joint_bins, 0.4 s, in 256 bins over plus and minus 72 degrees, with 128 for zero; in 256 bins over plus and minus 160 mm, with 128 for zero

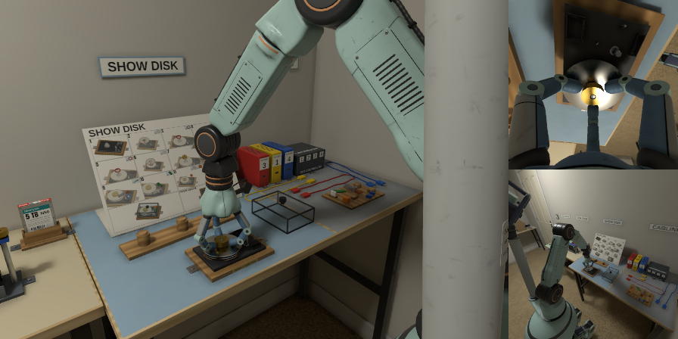R joints -17 24 110 -5 36 -141, 418 132 38, 0 0 -100, -95 30 0, 37, tips 0 -27 133, 23 13 132, -24 13 133. Torso joints 212. Base. Camera -146 457 464, 75 -56 -35, -60 -80 0

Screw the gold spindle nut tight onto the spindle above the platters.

128 128 128 127 128 87 49 128 129 128 123 125 128 131 127 128 128 128 128 128
